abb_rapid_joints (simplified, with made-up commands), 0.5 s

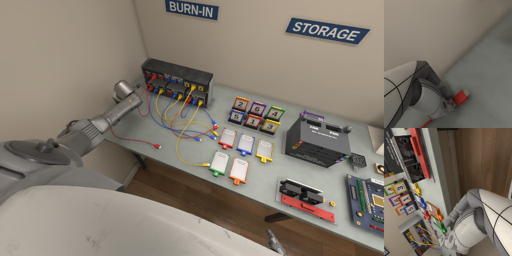R joints -53 13 3 121 105 -44 56, 230 -223 89, 62 71 32, 49 -4 -87, 9, tips 16 33 135, 16 68 135, 7 47 80, -11 44 71. L joints 22 42 -21 55 10 -64 89, 604 668 16, 4 -1 -100, -23 -97 0, 0, tips 18 -46 133, 18 -57 136, 7 -47 74, -11 -45 66. Torso joints 912. Base. Head 22 55. Camera 118 29 756, 53 21 -82, 38 -93 0
T_ROB_R: MoveAbsJ [-52.9,12.5,3.0,121.3,104.6,-44.3,55.7], v10, fine, tool0;
T_ROB_R: g_MoveTo 8.6;
T_ROB_R: Set_thumb [15.6,32.6,134.5];
T_ROB_R: Set_index [16.4,68.2,135.3];
T_ROB_R: Set_middle [7.2,46.7,80.1];
T_ROB_R: Set_ring [-10.7,43.8,70.9];
T_ROB_L: MoveAbsJ [22.2,41.7,-21.2,55.5,10.2,-64.4,88.8], v10, fine, tool0;
T_ROB_L: g_MoveTo 0.0;
T_ROB_L: Set_thumb [17.8,-45.9,133.4];
T_ROB_L: Set_index [17.7,-57.1,135.8];
T_ROB_L: Set_middle [6.8,-46.9,73.9];
T_ROB_L: Set_ring [-11.1,-44.7,65.8];
Set_torso [911.7];
Set_base [0.0,0.0,0.0];
Set_head [22.0,54.9];

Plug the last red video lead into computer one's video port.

T_ROB_R: MoveAbsJ [-53.0,12.5,3.1,121.2,104.6,-44.3,55.6], v10, fine, tool0;
T_ROB_R: Set_thumb [15.4,32.4,133.9];
T_ROB_R: Set_index [16.4,68.0,135.3];
T_ROB_R: Set_middle [7.1,46.8,80.2];
T_ROB_R: Set_ring [-10.7,43.9,70.6];
T_ROB_L: MoveAbsJ [22.7,42.5,-20.8,57.6,10.9,-68.3,87.0], v40, fine, tool0;
T_ROB_L: Set_thumb [18.7,-54.7,130.1];
T_ROB_L: Set_index [19.8,-45.2,131.2];
T_ROB_L: Set_middle [6.8,-46.9,74.9];
T_ROB_L: Set_ring [-11.1,-44.6,66.2];
Set_base [-0.1,0.0,0.0];
